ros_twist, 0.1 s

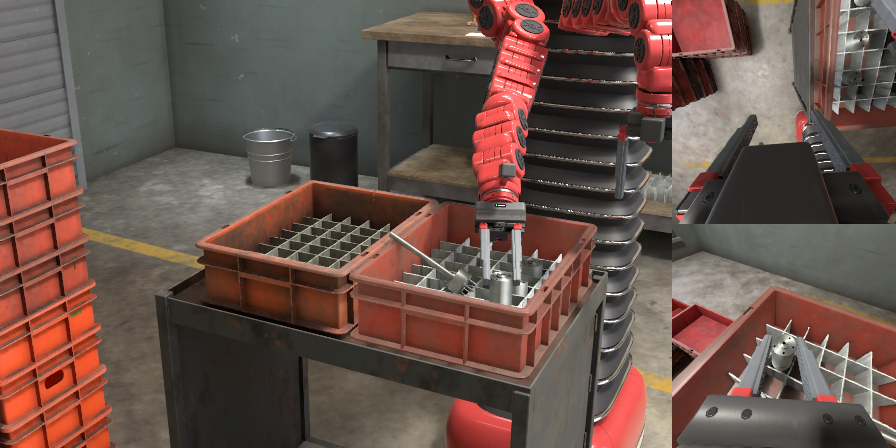R 832 124 911, 79 33 -53, 38 -92 0, 35. L 647 301 1017, 0 0 -100, 0 -100 0, 80. Camera 2068 532 1493, -81 -46 -36, -49 87 -2

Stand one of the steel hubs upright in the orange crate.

right_twist: {linear: {x: 0.001, y: -0.014, z: 0.181}, angular: {x: 0.00, y: 0.01, z: -0.02}}
right_gripper: {position: 0.020}
left_twist: {linear: {x: 0.000, y: 0.000, z: 0.000}, angular: {x: 0.00, y: 0.00, z: 0.00}}
left_gripper: {position: 0.080}
